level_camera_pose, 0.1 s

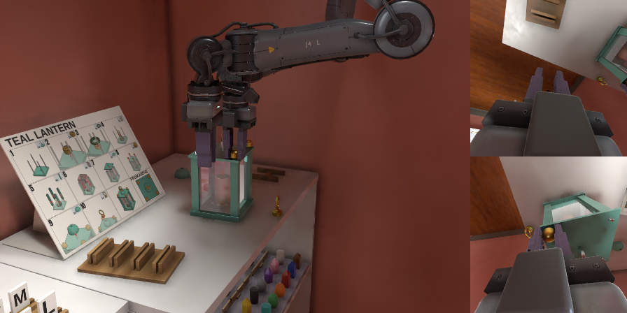R 0 335 1107, -1 100 0, -93 -1 38, 24. L -58 278 882, 0 100 0, 19 0 98, 24. Base. Camera 522, 0 30 96, 100 0 0
R500584527499600500407499538024 L486570471500600500519500598024 B500500500

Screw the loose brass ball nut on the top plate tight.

R501584527500600500437500578014
